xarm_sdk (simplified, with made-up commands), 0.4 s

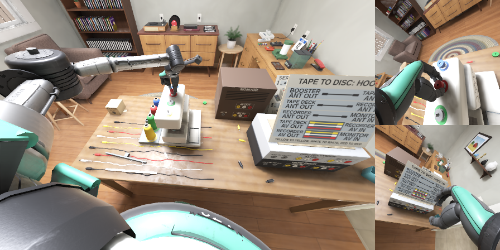R 314 -398 545, 14 0 -99, 99 0 14, 44, tips 16 17 125, 24 76 125, 6 76 125, -10 40 66, -21 39 59. L 584 290 263, -1 2 -100, -72 -70 -1, 20, tips 16 -28 124, 24 -61 125, 6 -65 125, -10 -40 60, -21 -39 54. Base. Head 20 48. Camera 94 27 644, 59 23 -77, 34 -94 -2
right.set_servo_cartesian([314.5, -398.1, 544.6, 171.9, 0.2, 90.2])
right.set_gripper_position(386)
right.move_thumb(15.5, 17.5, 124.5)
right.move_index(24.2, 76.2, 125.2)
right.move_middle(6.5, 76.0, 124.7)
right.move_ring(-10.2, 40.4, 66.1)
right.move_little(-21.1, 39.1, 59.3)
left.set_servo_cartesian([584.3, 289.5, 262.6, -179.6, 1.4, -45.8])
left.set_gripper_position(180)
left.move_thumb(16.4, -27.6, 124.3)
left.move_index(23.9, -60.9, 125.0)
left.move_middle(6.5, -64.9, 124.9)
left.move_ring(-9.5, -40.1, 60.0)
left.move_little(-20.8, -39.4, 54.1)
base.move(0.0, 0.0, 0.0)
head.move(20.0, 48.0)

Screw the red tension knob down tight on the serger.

right.set_servo_cartesian([314.3, -397.9, 544.3, 172.0, 0.3, 90.2])
right.set_gripper_position(390)
right.move_thumb(15.5, 17.3, 124.5)
right.move_index(24.2, 76.3, 125.2)
right.move_middle(6.4, 75.5, 124.7)
right.move_ring(-10.3, 40.5, 65.4)
right.move_little(-20.6, 38.9, 59.1)
left.set_servo_cartesian([582.1, 289.2, 262.1, -180.2, 1.3, -94.1])
left.set_gripper_position(37)
left.move_thumb(15.4, -43.1, 119.8)
left.move_index(22.9, -54.0, 123.0)
left.move_middle(5.5, -57.3, 122.3)
left.move_ring(-9.5, -41.0, 57.5)
left.move_little(-21.0, -40.6, 51.6)
base.move(-0.2, 0.1, 0.0)
